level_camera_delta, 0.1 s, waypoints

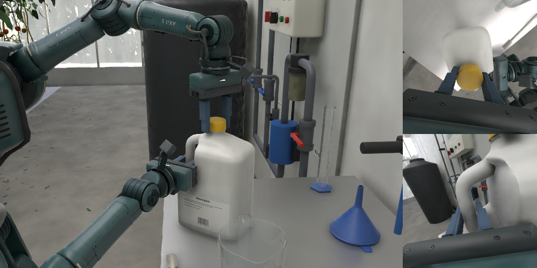R -21 381 891, 51 -1 86, 86 0 -51, 24. L 32 276 844, 1 100 0, -82 1 -58, 46. Camera 537, 0 33 94, 100 0 0

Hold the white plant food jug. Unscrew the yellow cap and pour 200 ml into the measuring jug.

R500501501500499500476 L499501500498400503491
